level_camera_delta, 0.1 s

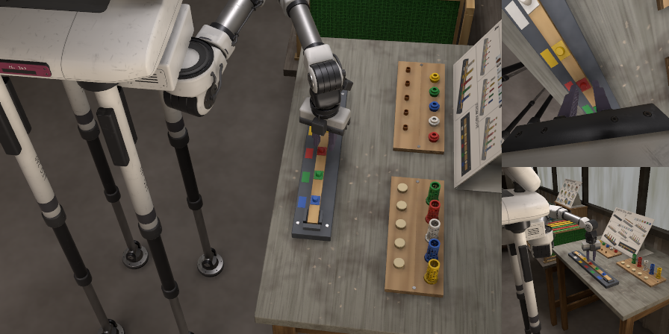R 80 1410 1188, 0 100 0, 90 0 -44, 27. Base. Camera 2352, -6 78 62, 100 7 0

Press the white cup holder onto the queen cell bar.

R515495505500538500500
